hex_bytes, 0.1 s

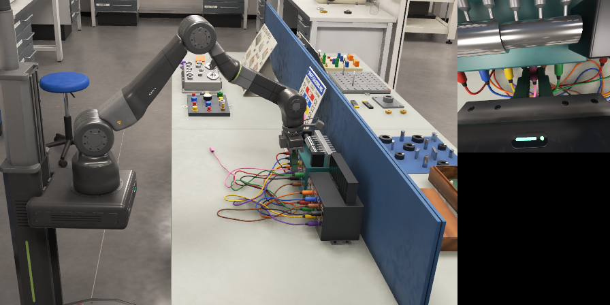R 245 839 1754, 10 99 1, 9 0 -100, 13. Base. Camera 1786, 1 41 91, 100 -3 0

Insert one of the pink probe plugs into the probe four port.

81F7FE808800800800FEF800800800
